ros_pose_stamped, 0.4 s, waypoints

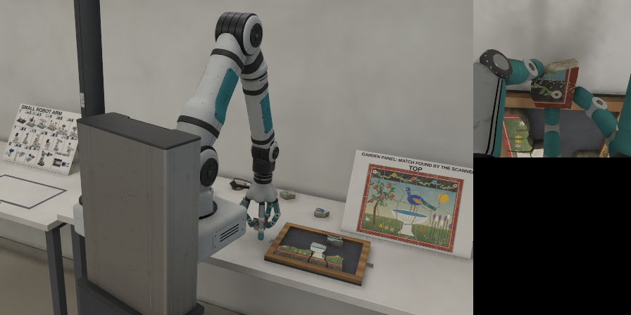R 450 31 70, 0 0 -100, 80 -59 0, 41, tips 0 -27 146, 104 -34 136, 17 24 146, -17 24 147, -102 -33 138. Base. Camera -648 -639 746, 77 55 -33, 59 -80 5
pose: {position: {x: 0.4497, y: 0.0313, z: 0.0697}, orientation: {x: 0.893, y: 0.450, z: 0.000, w: 0.002}}
gripper: {position: 0.0413}
thumb: {thumb_x: 0.0000, thumb_y: -0.0272, thumb_z: 0.1463}
index: {index_x: 0.1045, index_y: -0.0340, index_z: 0.1361}
middle: {middle_x: 0.0173, middle_y: 0.0235, middle_z: 0.1463}
ring: {ring_x: -0.0174, ring_y: 0.0239, ring_z: 0.1465}
little: {little_x: -0.1022, little_y: -0.0330, little_z: 0.1384}
base: {forward: 0.0000, left: 0.0000, turn_left: 0.000}

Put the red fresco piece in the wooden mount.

pose: {position: {x: 0.4955, y: 0.0030, z: 0.0797}, orientation: {x: 0.754, y: 0.656, z: 0.000, w: 0.001}}
gripper: {position: 0.0263}
thumb: {thumb_x: 0.0000, thumb_y: -0.0192, thumb_z: 0.1429}
index: {index_x: 0.0943, index_y: -0.0308, index_z: 0.1427}
middle: {middle_x: 0.0133, middle_y: 0.0181, middle_z: 0.1437}
ring: {ring_x: -0.0123, ring_y: 0.0172, ring_z: 0.1434}
little: {little_x: -0.0986, little_y: -0.0319, little_z: 0.1407}
base: {forward: 0.0000, left: 0.0001, turn_left: 0.002}
